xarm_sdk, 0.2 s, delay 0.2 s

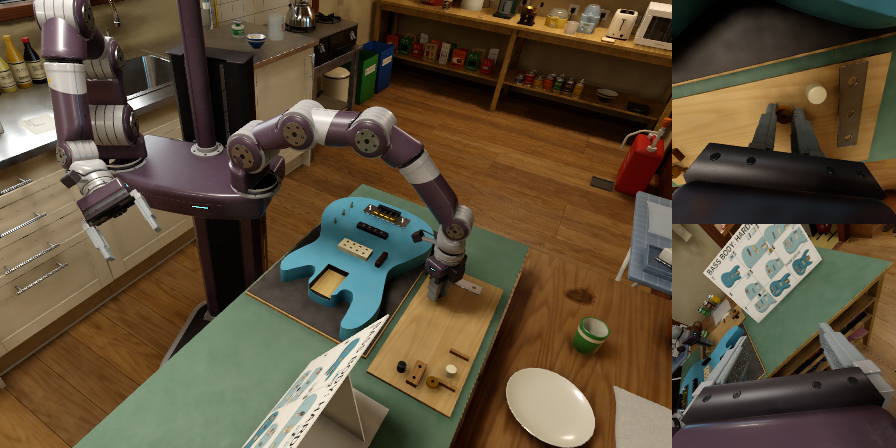R 378 43 1089, 48 72 -49, 64 -68 -37, 94. L 152 693 882, 0 0 -100, -74 67 0, 24. Base. Camera 965 549 1684, -78 -12 -61, -20 98 6
right.set_servo_cartesian([378.2, 43.5, 1089.2, -143.0, -52.0, 12.5])
right.set_gripper_position(850)
left.set_servo_cartesian([151.9, 693.3, 882.0, 179.9, 0.1, -132.4])
left.set_gripper_position(216)
base.move(0.0, 0.0, 0.0)

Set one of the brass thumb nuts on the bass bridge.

right.set_servo_cartesian([378.1, 43.5, 1089.2, -143.0, -52.0, 12.6])
left.set_servo_cartesian([152.5, 693.3, 915.1, 179.9, 0.2, -132.4])
left.set_gripper_position(149)
base.move(0.0, 0.1, 0.0)
